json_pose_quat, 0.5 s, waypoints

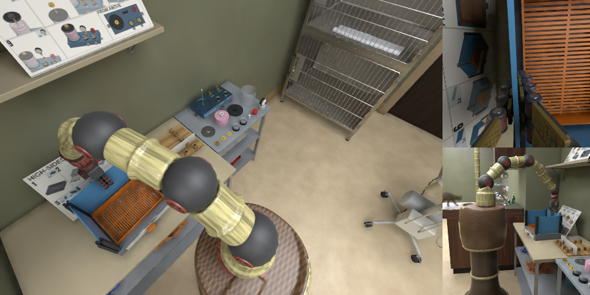R 714 166 163, -2 0 -100, -100 -3 2, 4. Base. Camera 29 139 1074, 37 -44 -82, -76 -65 1
{"arm": {"position": [0.714, 0.166, 0.163], "rotation": [0.005, 0.719, -0.695, -0.006], "gripper": 0.004}, "base": [0.000, 0.000, 0.000]}

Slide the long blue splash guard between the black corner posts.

{"arm": {"position": [0.713, 0.165, 0.153], "rotation": [0.003, 0.718, -0.696, -0.005], "gripper": 0.000}, "base": [0.000, -0.001, 0.000]}
